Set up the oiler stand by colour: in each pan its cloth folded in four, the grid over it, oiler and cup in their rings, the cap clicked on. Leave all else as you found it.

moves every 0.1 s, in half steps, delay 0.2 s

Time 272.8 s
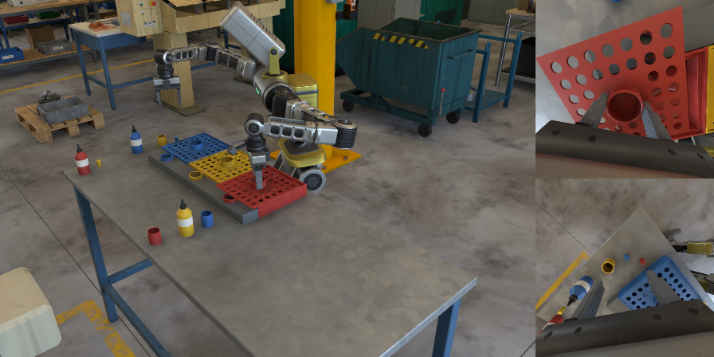C529 R383688765500600500598500518075e425643823 L485708616500600500481500598057e556665618

R499500496 L494500503 B500500506
R499500496 L492500503500502500500 B500500507
R499500496 L490498502500502500500 B500500508
R499500496500498500500 L488498502500502500500 B500500509
R499500496 L488500504500504500500 B500500510
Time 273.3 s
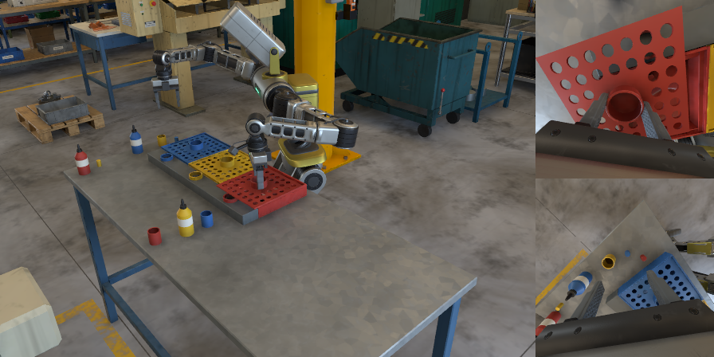C529 R382688761500600500598500521075e422643820 L486708616500600500481500598057e557665618

R499500496 L486500504500504500500 B500500511
R499500496 L484498502500504500500 B500500512
R499500496 L482498503500504500500 B500500513
R499500496500498500500 L481498505500504502500 B500500513
L479498505500506502500 B500500514
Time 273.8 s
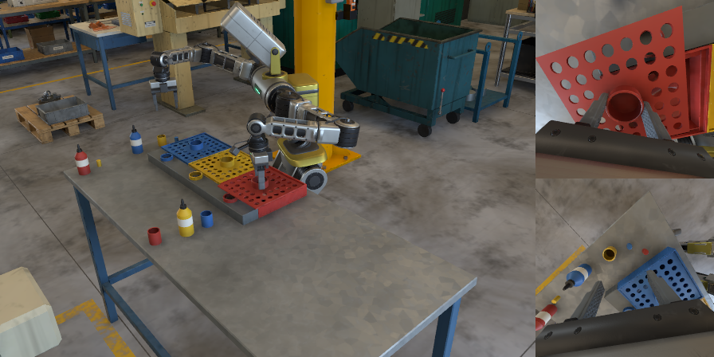C529 R380688755500600500596500526075e418643815 L487708616500600500480500598057e558664617

R500500498 L479498505500506500500 B500500515
R499500496 L476500504500506500500 B500500516
R499500496 L476500504500506500500 B500500517
R499500496 L475500506500506500500 B500500518
R499500496500498500500 L473498506500506500500 B500500518
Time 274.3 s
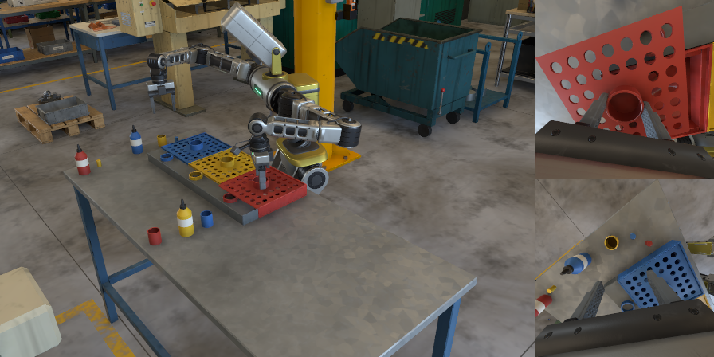C529 R379688746500600500594500533075e413643808 L487708615500600500480500598057e559663615

L473498506500506500500 B500500519
R500500498 L471498507500508500500 B500500520
R500500498 L469498507500508500500 B500500520
R500500498 L469498507500508500500 B500500521
R500500498 L467500507500508500500 B500500521
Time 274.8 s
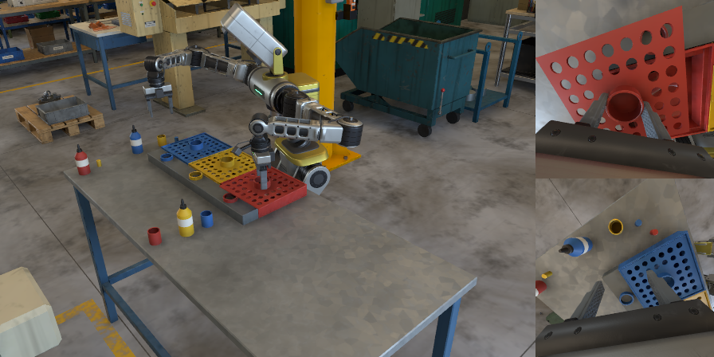C529 R379688736500600500591500540075e407643800 L488708615500600500479500598057e560662614

L466500505500508500500 B500500522
R500500498 L464498506500508500500 B500500522
R500500498 L465498508498508502500 B500500523
R502500498 L465500510498508502500 B500500523
R502500498500498500500 L463500508500510500500 B500500524
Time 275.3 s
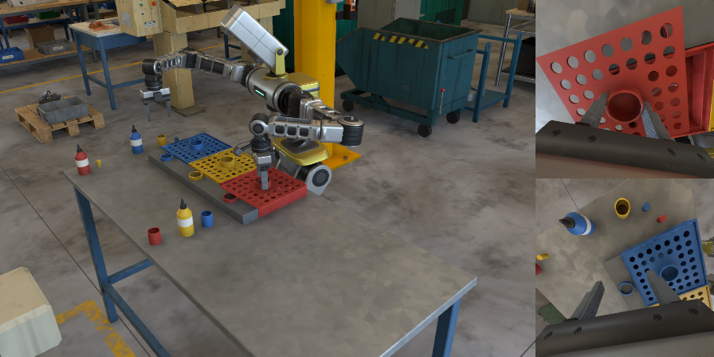C529 R379688724500600500588500548075e402643790 L489708615500600500478500598057e561661613

L463498508502510500500 B500500524
L463498508500510500500 B500500524
R500500500 L461498508500510500500 B500500524
L461498508500508500500 B500500524
L461498508500508500500 B500500525
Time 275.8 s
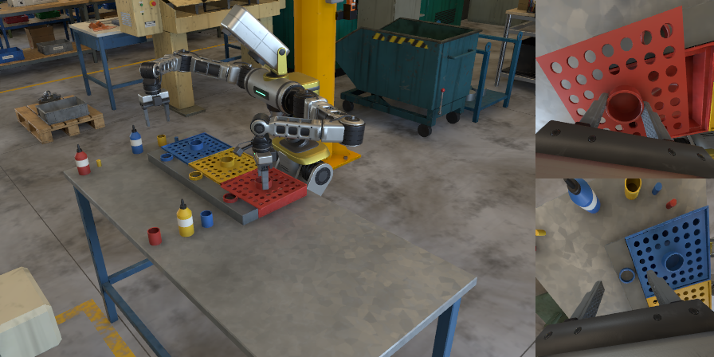C529 R381688712500600500583500556075e397643780 L489708615500600500478500598057e561660612

R500500498 L461498508500510500500e462490488 B500500525
L461500508500510500500 B500500525
L459498509498510502500 B500500525
L459500509500510502500 B500500525
L459498509500510500500 B500500525
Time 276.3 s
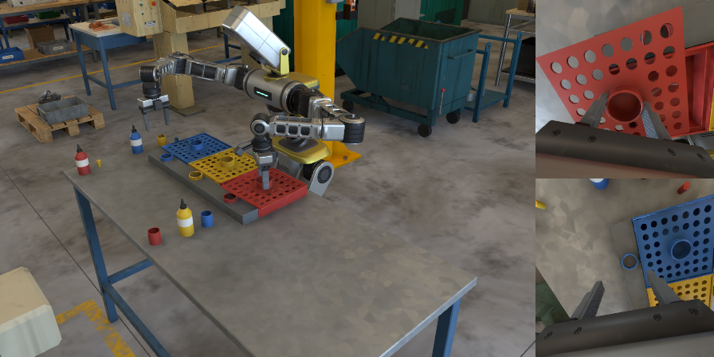C529 R383688699500600500577499564075e393643768 L490708615500600500477500597057e562658613

R500500502 L459498509500510500500 B500500524
L459498509500510500500 B500500524
L461500508500510500500 B500500524
L461500508500510500500 B500500524
L461498508500510500500 B500500524
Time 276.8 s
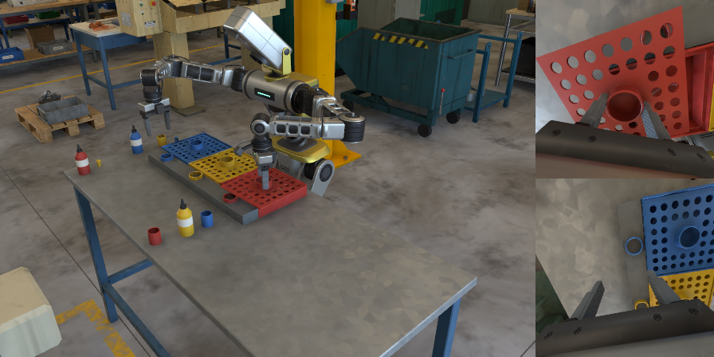C529 R387688687500600500570499571075e390643758 L489708615500600500478500597057e561658614

L461498508500508500500 B500500524
L463498508500508500500 B500500523
R500500502 L463498508500510502500 B500500523
R498500502 L463498508500510502500 B500500522
R498500502 L463498508498510500500 B500500522
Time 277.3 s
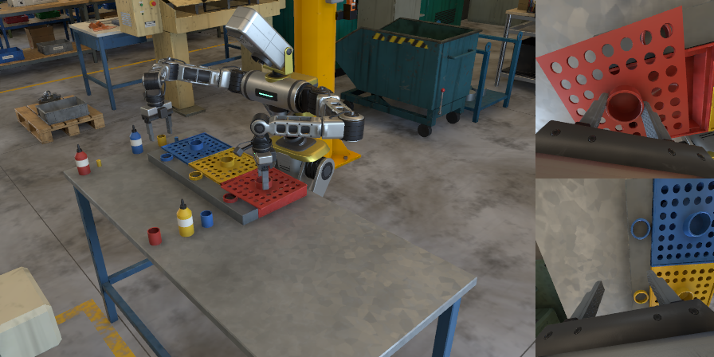C529 R392688676500600500564499577075e389643747 L489708615500600500477500597057e562657616

R498500502 L462500506498508500500 B500500521
Re501494506 L465500508500508500500 B500500521
R498500502500502500500 L465498508500508500500 B500500520
L465498508500508500500e467494495 B500500519
R498500502 L467498507500508500500e465492495 B500500519
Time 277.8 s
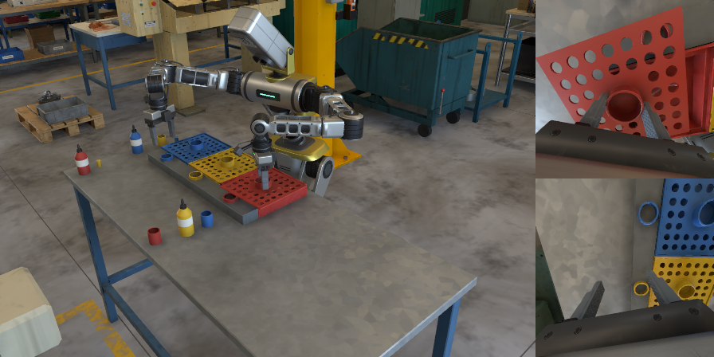C529 R396688667500600500557500582075e388642737 L489708615500600500478500597057e561657618

R499500504 L469498507500508500500e471494496 B500500518
L471500507500508502500 B500500518
R498500502 L471500507500508500500 B500500517
L470498505500506500500 B500500516
R498500502500502500500 L473498506500506500500 B500500515
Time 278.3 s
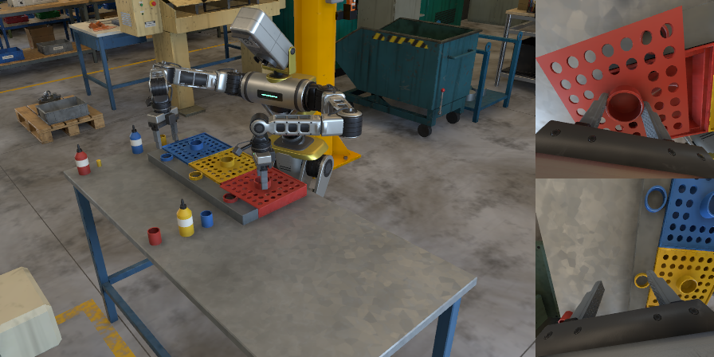C529 R401688660500600500552499586075e388642730 L489708615500600500478500598057e561656620

R499500504 L475498506500506500500 B500500514
R499500504 L474498504500506500500 B500500513
R496500503 L476500504500506500500 B500500513
R496500503 L479500505500506500500 B500500512
L481498505500506500500 B500500511
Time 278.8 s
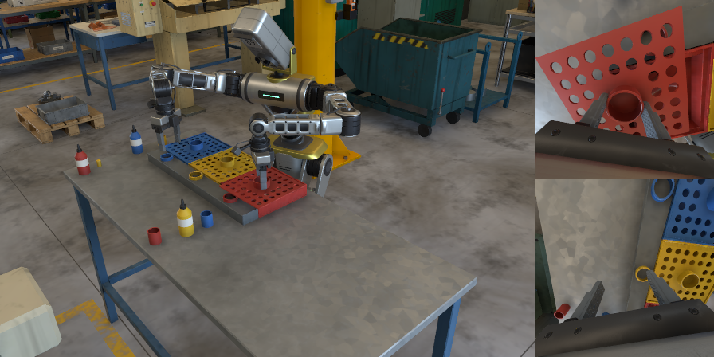C529 R405688655500600500548499588075e388642724 L488708615500600500479500598057e559656622

R499500504500502500500 L481498505 B500500510
R499500504 L482498503500504500500 B500500509
R497500505 L482500503 B500500507
R497500505 L485500504500504500500 B500500506
L486498504498504500500 B500500506
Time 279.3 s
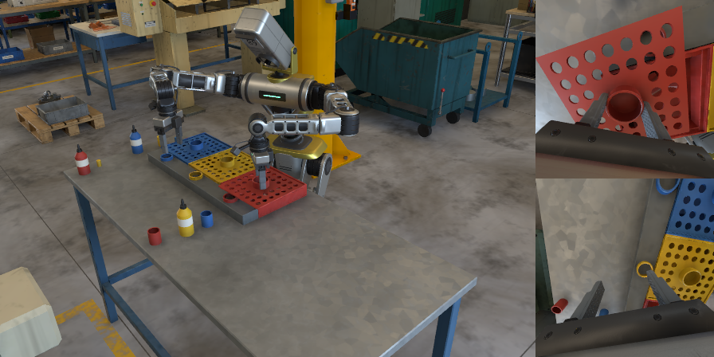C529 R407688652500600501545499589075e388642720 L487708615500600500479500598057e558656623

R498500502 L490498502 B500500505
R498500502500502500500 L492498501500502502500 B500500504
R497500505 L492500501 B500500503
L492498501500502500500
R498500502 L494498503
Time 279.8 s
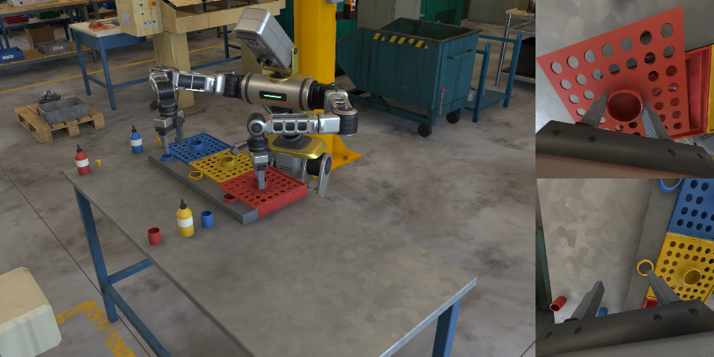C529 R408688650500600501544499590075e388643719 L486708616499600500480500598057e558656624

R496500503 L496498503
hold
R500500502
hold
hold
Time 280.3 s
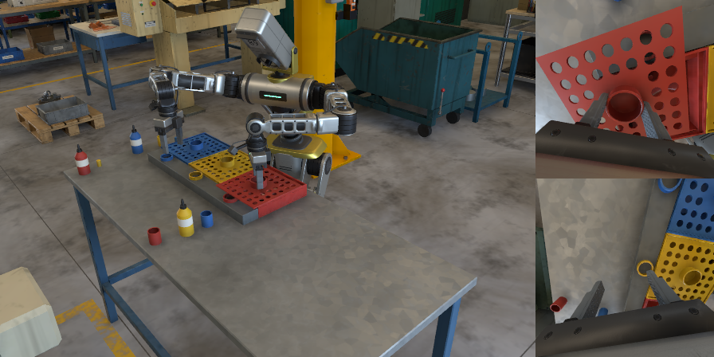C529 R408688651500600500544499590075e388643720 L485708616500600500481500598057e557656624

R483500509500496502500 L501500506
R463502520501492506500 L502500512
R442502529502488510500 L501500518
R427502536502486512500 L502500524
R415502542502484512500 L502500528
